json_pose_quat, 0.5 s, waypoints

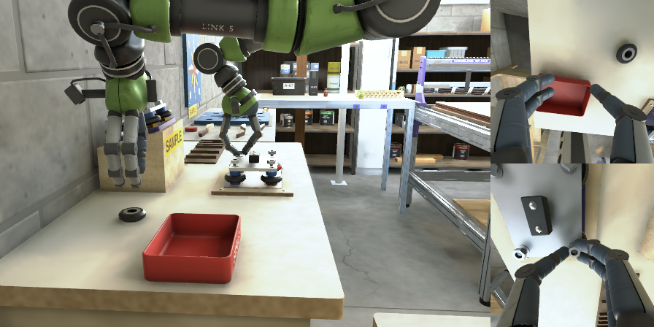R 578 -93 70, 0 0 -100, 94 34 0, 8, tips 0 -12 144, 12 11 145, -12 14 146. L 558 368 131, 0 0 -100, 37 -93 0, 54, tips 0 36 145, 12 -35 146, -12 -35 146. Base. Camera 176 871 291, 36 -90 -24, -93 -37 0
{"right": {"position": [0.578, -0.093, 0.070], "rotation": [0.000, 0.574, 0.819, 0.001], "gripper": 0.008, "thumb": [0.000, -0.012, 0.144], "index": [0.012, 0.011, 0.145], "middle": [-0.012, 0.014, 0.146]}, "left": {"position": [0.558, 0.368, 0.131], "rotation": [0.000, 0.982, 0.190, -0.002], "gripper": 0.054, "thumb": [0.000, 0.036, 0.145], "index": [0.012, -0.035, 0.146], "middle": [-0.012, -0.035, 0.146]}, "base": [0.000, 0.000, 0.000]}

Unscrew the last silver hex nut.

{"right": {"position": [0.581, -0.096, 0.072], "rotation": [0.000, 0.004, 1.000, 0.000], "gripper": 0.000, "thumb": [0.000, 0.000, 0.139], "index": [0.012, 0.004, 0.142], "middle": [-0.012, 0.004, 0.142]}, "left": {"rotation": [0.000, 0.982, 0.190, -0.001], "index": [0.012, -0.034, 0.147], "middle": [-0.012, -0.034, 0.147]}}
